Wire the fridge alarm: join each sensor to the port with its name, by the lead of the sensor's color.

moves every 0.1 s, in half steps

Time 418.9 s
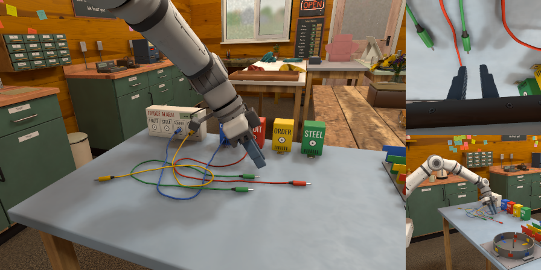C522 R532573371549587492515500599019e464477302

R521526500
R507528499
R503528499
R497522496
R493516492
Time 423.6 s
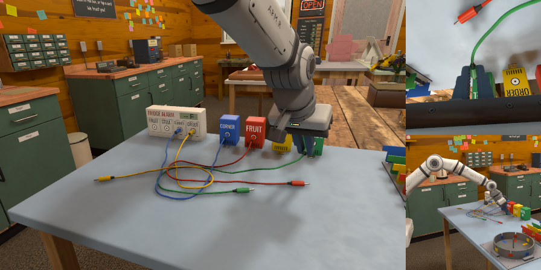C522 R558567374535586537419508558010e479476290

R542512532498462499500
R538520546499468497500
R534522553499476497500
R526520549501484498500
R516516537500490500500
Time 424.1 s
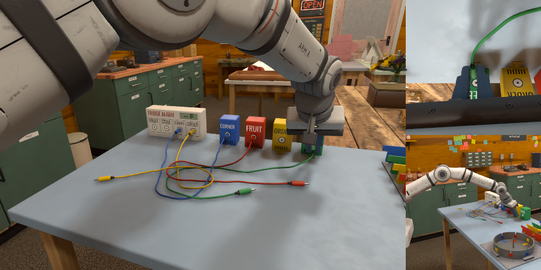C522 R566572386526586543408509539010e489492296

R507506520501494498500
R501500507
hold
hold
R503500506499500502500
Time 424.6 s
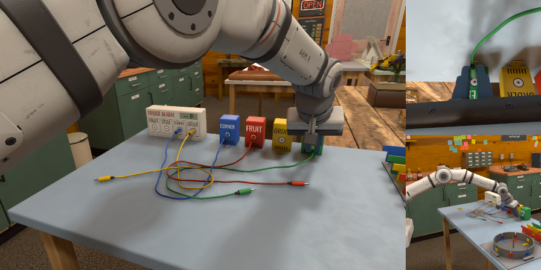C522 R567573388526586544408509537010e490495297

R506500515
R506502517
R506500515
R505498512
R507498513
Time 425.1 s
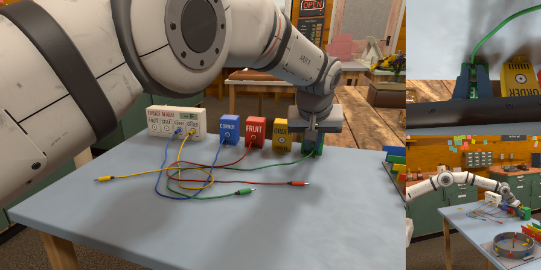C522 R568573391525586544408508537010e491500299

R506500515503500499500
R506500517504500497500
R508498518504500497500
R508498523504500497500
R510498524505500498500
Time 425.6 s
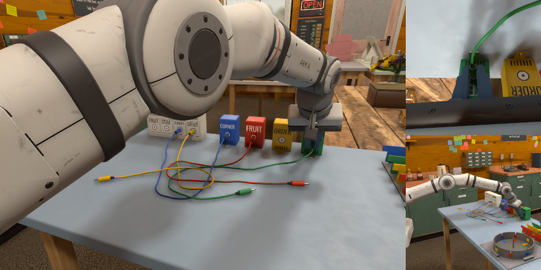C522 R569573394526586544408509537010e492505301

R511498529506500497500
R512498532
hold
hold
R506500515506500497500
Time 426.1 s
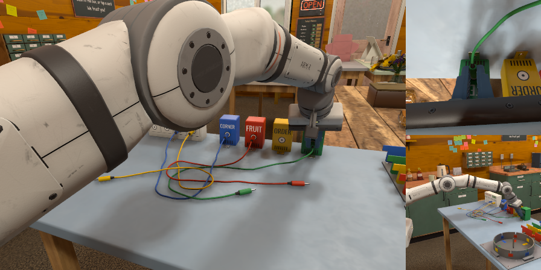C522 R569573394525587543407508537010e492508302

R500500500503500499500
R497500496500500500500
hold
hold
R499500497499500502516
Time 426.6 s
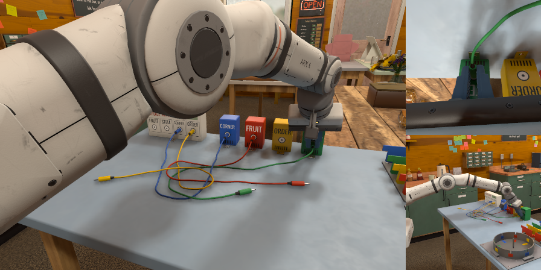C522 R569573394525586544407508537010e492505301

hold
hold
hold
R499496497
R494486490
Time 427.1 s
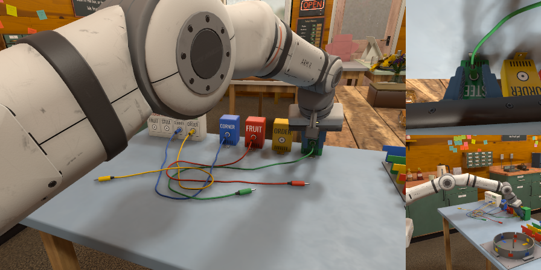C522 R569573393524587543407508537026e492505301

R486474481
R469462469500492500500
R450460466500484500500
R431468471500474500500
R418482482499466502500
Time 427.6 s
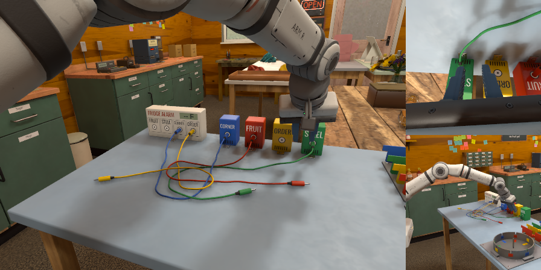C522 R557565386519587546403508524026e486487294

R415494492499462502500
R413498495501460503500
R412500497501458503500
R412500497499458502500
R412502497499458502500
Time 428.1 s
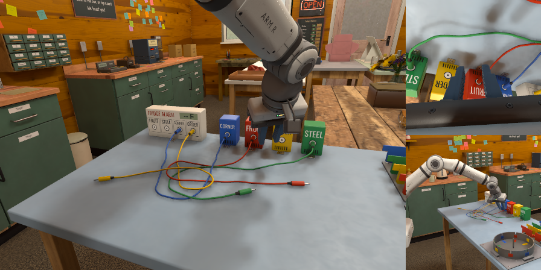C522 R535564385500587550401507488026e479477291

R412500494499460502500
R414500494499460502500
R413500495499458502500
R414502494499458502500
R413500493499458502500
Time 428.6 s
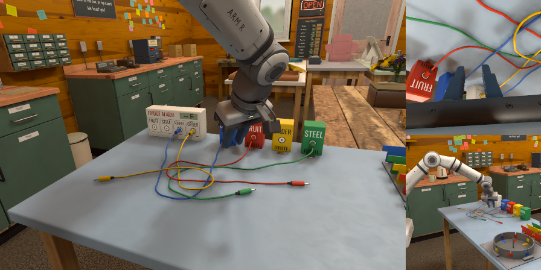C522 R513564383481587546412505453026e473471290

R413500493499460502500
R414500494498460503500
R415502492498460503500
R415500492499458502500
R414500491499458502500
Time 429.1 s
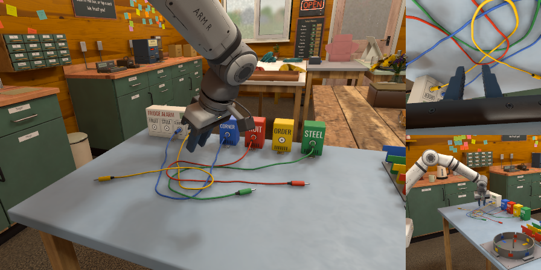C522 R490565381465587535434504425026e467469291

R414500491499458502500
R416500490499460502500
R416500490497460501500
R416500490497460501500
R416502490497460501500
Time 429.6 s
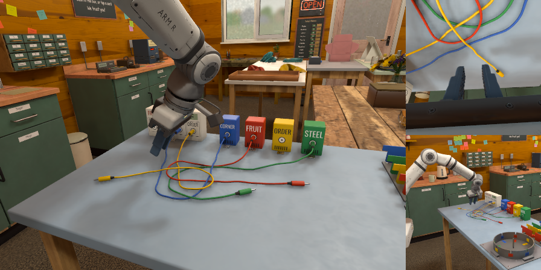C522 R469565378454587519465502406026e460467294

R416502490499460502500
R418502491499458502500
R418506491497458501500
R419510489498460499500
R425512491500464500500
